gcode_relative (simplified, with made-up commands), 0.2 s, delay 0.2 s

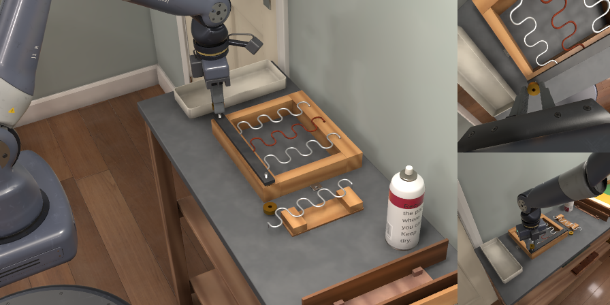R 527 62 83, 1 0 -100, -29 -96 -1, 25. Camera 44 -1121 985, 30 72 -63, 90 -44 -7

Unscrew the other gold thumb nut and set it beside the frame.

G91 G1 X-4.6 Y14.1 Z-3.7 A0.0 B0.1 C-21.6 S12.7
